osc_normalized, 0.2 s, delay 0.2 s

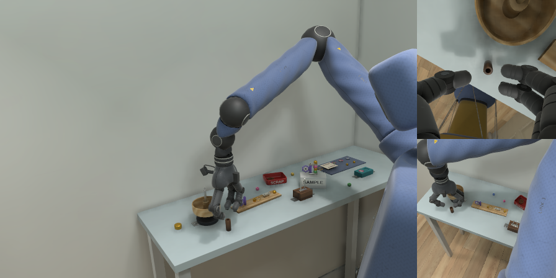R 603 29 915, 1 1 -100, 19 -98 -1, 42, tips 0 -34 160, 15 30 160, -15 30 160. Camera -82 794 1505, 66 -68 -30, -73 -67 -8

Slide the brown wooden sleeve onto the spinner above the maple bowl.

[-0.002, 0.000, 0.001, 0.000, 0.000, 0.000, 0.48, 0.000, 0.000, -0.026, 0.000, 0.006, 0.003, 0.000, 0.006, 0.003]
